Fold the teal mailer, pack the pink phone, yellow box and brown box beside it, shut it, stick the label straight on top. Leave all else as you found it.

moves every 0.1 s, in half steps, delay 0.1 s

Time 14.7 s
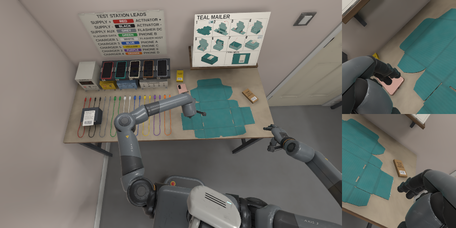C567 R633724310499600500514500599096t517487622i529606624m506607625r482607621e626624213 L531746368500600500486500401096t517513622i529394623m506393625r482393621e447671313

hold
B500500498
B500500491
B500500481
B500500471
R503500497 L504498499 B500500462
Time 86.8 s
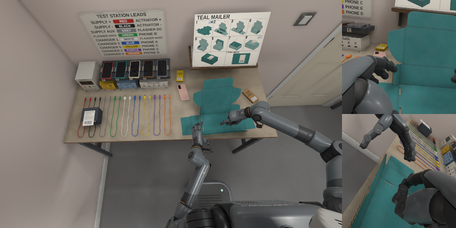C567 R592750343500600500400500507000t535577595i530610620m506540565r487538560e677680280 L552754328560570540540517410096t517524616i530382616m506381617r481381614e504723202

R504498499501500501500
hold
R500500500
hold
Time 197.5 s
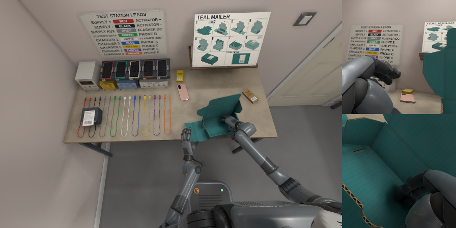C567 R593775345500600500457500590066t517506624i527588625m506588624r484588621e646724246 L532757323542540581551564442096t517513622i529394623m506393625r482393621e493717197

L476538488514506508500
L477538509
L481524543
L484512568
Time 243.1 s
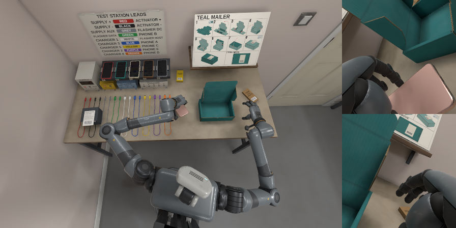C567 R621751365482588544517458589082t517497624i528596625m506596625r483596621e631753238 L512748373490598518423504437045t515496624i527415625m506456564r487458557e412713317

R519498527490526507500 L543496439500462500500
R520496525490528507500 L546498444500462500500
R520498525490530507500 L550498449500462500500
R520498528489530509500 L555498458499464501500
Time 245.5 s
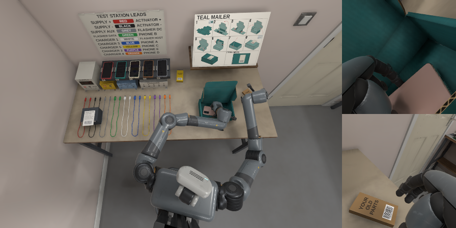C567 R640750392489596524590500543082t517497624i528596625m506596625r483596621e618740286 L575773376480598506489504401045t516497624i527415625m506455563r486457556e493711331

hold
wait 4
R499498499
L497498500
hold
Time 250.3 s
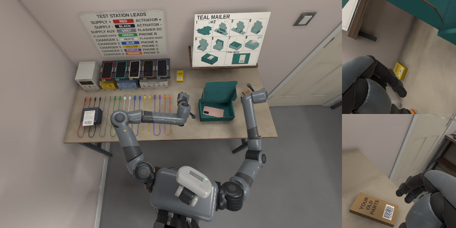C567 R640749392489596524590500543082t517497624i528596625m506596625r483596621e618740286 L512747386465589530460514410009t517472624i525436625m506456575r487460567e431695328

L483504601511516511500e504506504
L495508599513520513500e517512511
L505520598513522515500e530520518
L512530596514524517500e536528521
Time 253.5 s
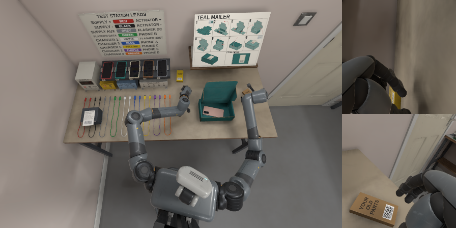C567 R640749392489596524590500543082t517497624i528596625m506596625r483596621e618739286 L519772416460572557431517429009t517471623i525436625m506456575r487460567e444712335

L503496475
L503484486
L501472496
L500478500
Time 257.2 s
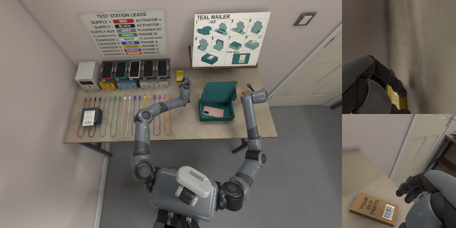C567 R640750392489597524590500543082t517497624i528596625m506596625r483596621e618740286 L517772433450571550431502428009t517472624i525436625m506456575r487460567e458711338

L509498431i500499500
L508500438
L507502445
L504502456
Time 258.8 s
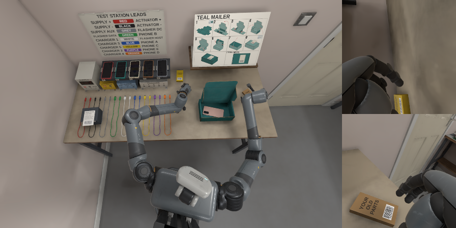C567 R640749392489596524590500543082t517497624i528596625m506596625r483596621e618740286 L517767422462567564418507443046t517496624i527411625m506456575r487460567e443705335

L492492534504510499500
L493494535503506500500
L495496537
L496498538
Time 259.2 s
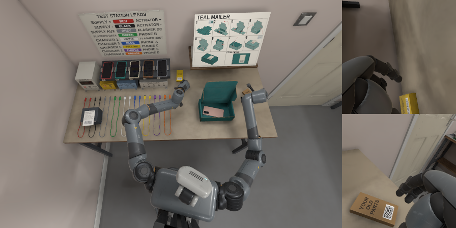C567 R640749392489596524590500543082t517497624i528596625m506596625r483596621e618740286 L516766430466566567414508449058t516504624i528404625m506456575r487460567e442707335

L498500540
L496502541
L496502541
L496502541
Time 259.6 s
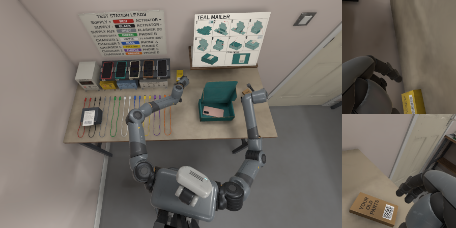C567 R640749392489596524590500543082t517497624i528596625m506596625r483596621e618740286 L515766439466566567414508449058t516504624i528404625m506456575r487460567e447708336

L496502538
L497504534501500499500
L499506530
L499510527
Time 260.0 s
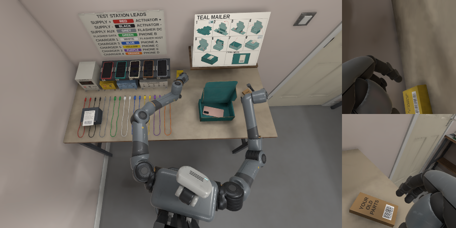C567 R640749392489596524590500543082t517497624i528596625m506596625r483596621e618740286 L514767447466566567414509449058t516504624i528404625m506456575r487460567e453711337

L499514524
L500522517
L502526510
L500526506
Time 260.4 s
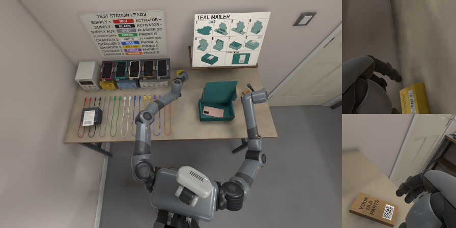C567 R640749392489596524590500543082t517497624i528596625m506596625r483596621e618740286 L514771451466566567414509449058t516504624i528404625m506456575r487460567e459716337

L499520501
L499512499
L500504500
Le504490499
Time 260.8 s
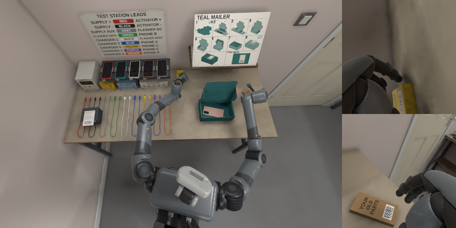C567 R640749392489597524590500543082t517497624i528596625m506596625r483596621e618740286 L514775452467566568414509449058t517504624i528404625m506456575r487460567e460719337

hold
hold
Lt500498500i499503500
Lt500496500i499505500
Li499505500
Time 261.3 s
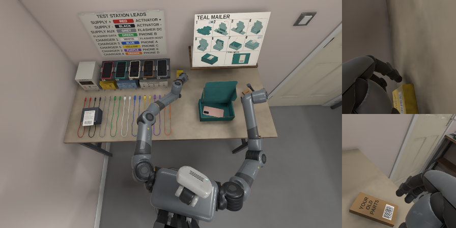C567 R640749392489596524590500543082t517497624i528596625m506596625r483596621e618739286 L514775452467566568414509449057t517504624i528404625m506456575r487460567e461718337

Lt500497500i499505500
Lt500497500i499505500
Lt500497500i499505500
Lt500497500i499505500
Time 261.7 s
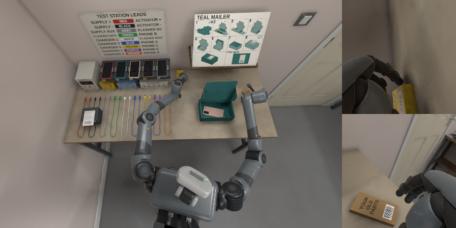C567 R640749392489596524590500543082t517497624i528596625m506596625r483596621e618739286 L514775452467566568414509449049t517499624i527411625m506456575r487460567e461718337

Lt500497500i500505500
Lt500497500i500505500
Lt500502500i500501500
Lt500497500i500504500m500500499r500500499
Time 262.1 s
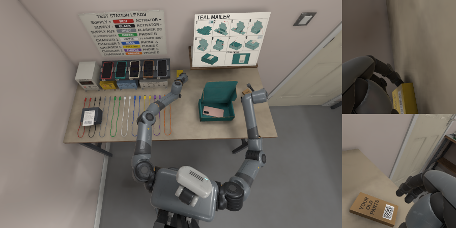C567 R640749392489596524590500543082t517497624i528596625m506596625r483596621e618739286 L514775452467566568414509449044t517497624i527417625m506456575r487460567e461718337

Lt500491500i499509499m500500497r500500497
Lt500486500i499513499
Lm500500497r500500497
Lt501488499i499512498m500500497r500500497
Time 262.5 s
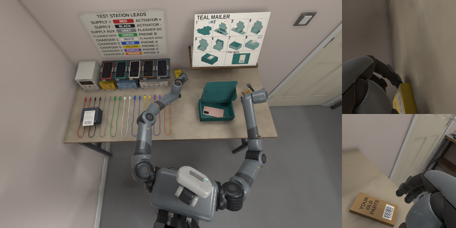C567 R640749392489596524590500543082t517497624i528596625m506596625r483596621e618739286 L514775452467566568414509449036t517492624i526423625m506456572r487460565e461718337

Lt501488499m500500497r500500497
Lt501488499i499513498m500500497r500500497
Lm500500497r500500497
Lt502488499m500500497
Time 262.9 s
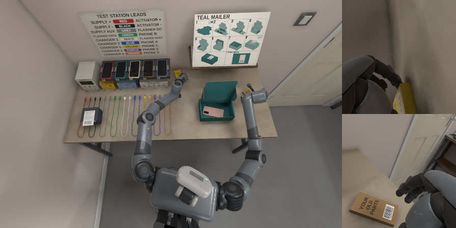C567 R640749392489596524590500543082t517497624i528596625m506596625r483596621e618739286 L514775452467566568414509449034t516490624i526423625m506456569r487459561e461718337

Lm500500497r500499497
hold
Lm500499498
Lm500499498r500499499
hold
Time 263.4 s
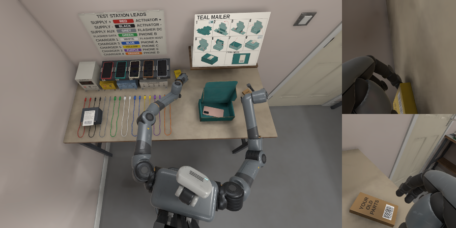C567 R640749392489596524590500543082t517497624i528596625m506596625r483596621e618739286 L514775452467566568414509449035t516490623i526423625m506455564r487458557e461718337

hold
L501498487
L503498472
L504498456
L505498443
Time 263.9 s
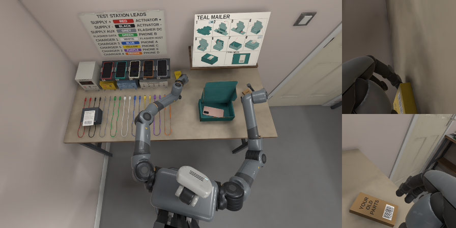C567 R640750392489597524590500543082t517497624i528596625m506596625r483596621e618739286 L515775448467566568414509449035t516490623i526423625m506455563r486458557e458717337

L508498429
L511498418
L510498412
L512498411
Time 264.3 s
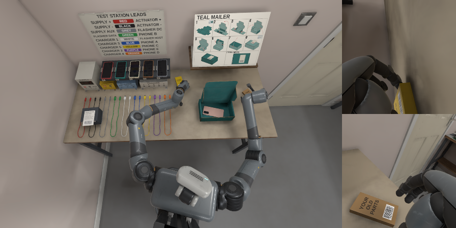C567 R640749392489596524590500543082t517497624i528596625m506596625r483596621e618739286 L517774432467565568414509449035t516490623i526423625m506455563r486458557e446714336

L511500418e470484493
L509502431
L507502445
L504504459499500501500
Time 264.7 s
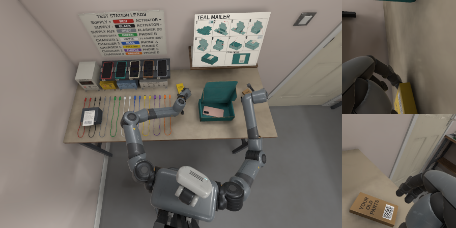C567 R640749392489596524590500543082t517497624i528596625m506596625r483596621e618739286 L519774415467565568414509449035t516490623i526423625m506455563r486458557e439711334

L503502477
hold
hold
hold
L500502500t501494500i500506499
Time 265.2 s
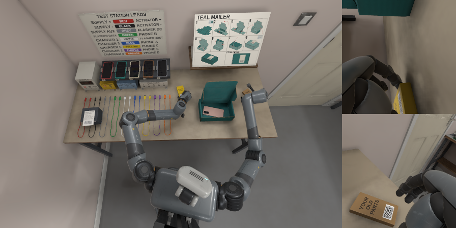C567 R640749392489596524590500543082t517497624i528596625m506596625r483596621e618739286 L519774411467566568414509449035t516490623i526423625m506455563r486458557e437711333

Lt499500500i500501500
Lt500501500i500499500
Lt500501500i500498500
Lt500502500i500498500
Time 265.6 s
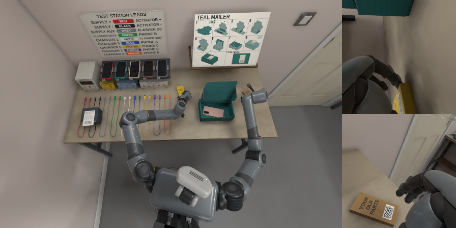C567 R640749392489596524590500543082t517497624i528596625m506596625r483596621e618739286 L519774411467566568414509449037t516492623i526422625m506455563r486458557e437711333

Lt500503500i500498500
L499500501496502499500t501507500i501490500m500501504r500501504
L499498504491504494500t501510500i501486500m500500506r500501505
L494496511484506493500t501506500m500500506r500501505
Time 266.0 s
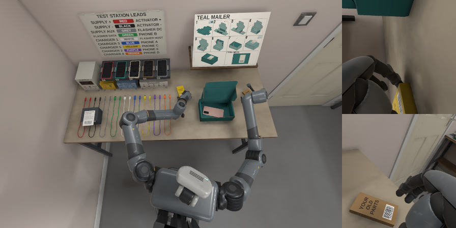C567 R640749392489596524590500543082t517497624i528596625m506596625r483596621e618739286 L519775411467566567414508450042t516495623i527418625m506455564r487458557e437711333

L492496514477510492500m500500506r500501505
L492494517473514488500m500500505r500501505
L492492520467514485500m500501504
L492494520466516483500r500500502e514444500
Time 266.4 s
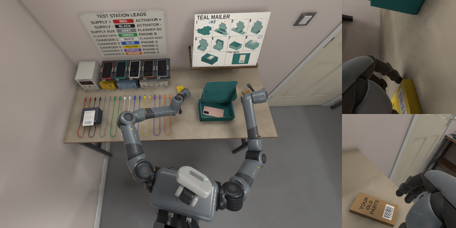C567 R640749392489596524590500543082t517497624i528596625m506596625r483596621e618739286 L518774414476578558411507455054t517502623i528407625m506456572r487460564e435707332

L495494520467516485500e540422502
L496496516474512489500m500500501e557418502
L495488520486506492500e542452502
L490492516487504493500e504504501
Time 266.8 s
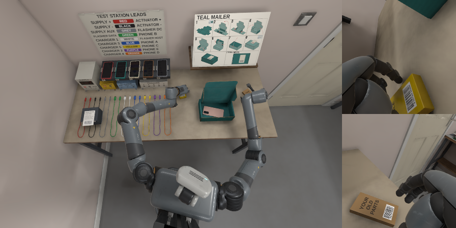C567 R640749392489597524590499543082t517497624i528596625m506596625r483596621e618739286 L517774417491591540407507464053t517501623i528407625m506457574r487460566e443693333

L492500509484504493500e486540506
L494504503486506494500e490534504
hold
hold
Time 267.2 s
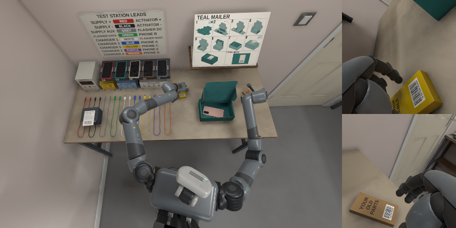C567 R639749392489597524590499543082t517497624i528596625m506596625r483596621e618740286 L516774419497595532406509466053t517501623i528407625m506456575r487460566e442697333

hold
hold
L497504500t500494500i500506500
L497508500
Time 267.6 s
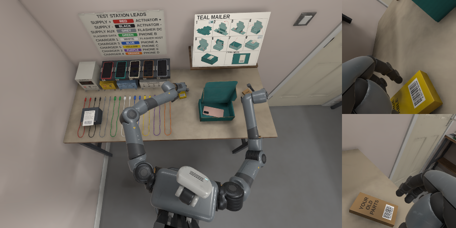C567 R640749392489596524590500543082t517497624i528596625m506596625r483596621e618740286 L516774419497595532406508467053t517501623i528407625m506456575r487460566e442697333

L499506499t500495500i500506500
L499502499t500495500i500506500
Lt500495500i500506500
Lt500495500i500505500
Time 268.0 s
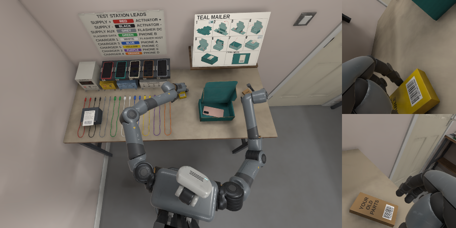C567 R640749392489596524590500543082t517497624i528596625m506596625r483596621e618740286 L516775419497595531406508467044t517495623i527414625m506456575r487460566e442697333

Lt500496500i500505500
Lt500496500i499505500
Li499505500
Lt500497500i499505500
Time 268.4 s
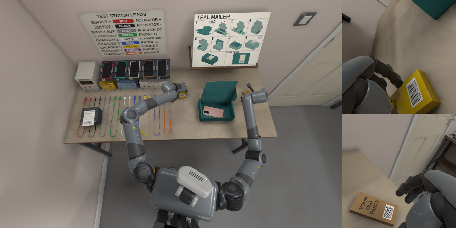C567 R640749392489596524590500543082t517497624i528596625m506596625r483596621e618740286 L516775419497595531406508467036t517491623i527421625m506456575r487460566e442697333

Lt500498500i500503500
Lt501493500i500507499m500500498r500500498
Lt501488499i499511498m500500497r500500497
Lt501487499i499512498m500500497
L500498500t501485499i499513498m500500497r500500497
L500488500i499514498m500500497r500500497
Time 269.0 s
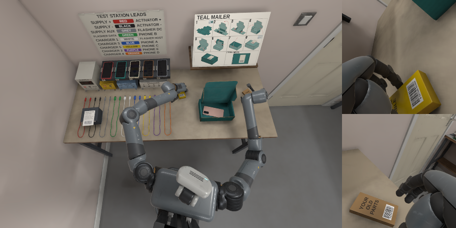C567 R640749392489596524590500543082t517497624i528596625m506596625r483596621e618740286 L516775419497595531406508467032t516489623i526423625m506456572r487460564e442697333

L499476499m500500497
L500468494m500500497r500500497
L497464489
L493458473t503486499m500500497r500499497
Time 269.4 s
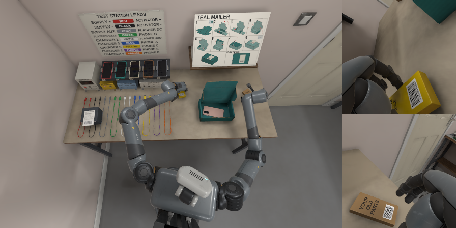C567 R640749392489597524590500543082t517497624i528596625m506596625r483596621e618740286 L516771419497595532406508467032t515488624i526423625m506456569r487460560e441696333

L488456466
L491472475m500500497
L497490489m500499498r500499499
L501500499497500500500
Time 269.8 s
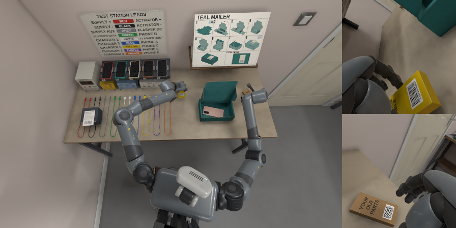C567 R640749392489596524590500543082t517497624i528596625m506596625r483596621e618740286 L514763413497595532406509467032t516488624i526423625m506456565r487459558e436690329

hold
hold
L487464473e477470480
L477432446e453450459
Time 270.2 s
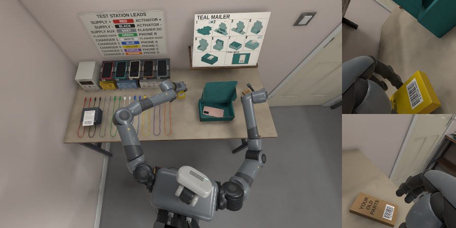C567 R640750392489597524590500543082t517497624i528596625m506596625r483596621e618740286 L514763413497595531406508467033t516488624i526423625m506455564r487458557e436690329

L480430427e447452451
L489452417
L505474409
L517488402499504501500
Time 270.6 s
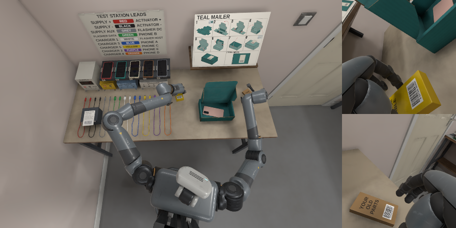C567 R639749391489596524590500543082t517497624i528596625m506596625r483596621e618740286 L510750399497595531406509467033t516488624i526423625m506455564r487458557e425681320

L527494395
L532494394499506499500
L539496395499506499500e484496485
L544498401500506500500e497494494
